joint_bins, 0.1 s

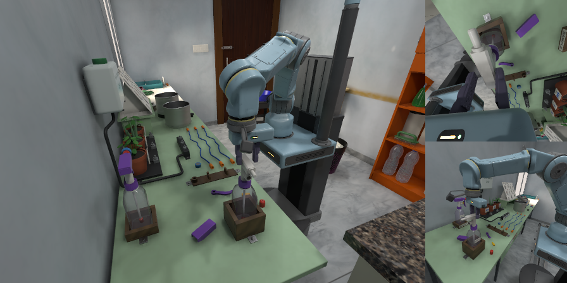R joints -58 46 -28 63 -5 90 103, 509 444 242, 0 1 -100, 99 -13 0, 34. Torso joints 494. Camera 715 845 523, -28 -85 -45, -94 33 -4

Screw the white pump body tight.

129 127 129 123 124 135 123 120 128
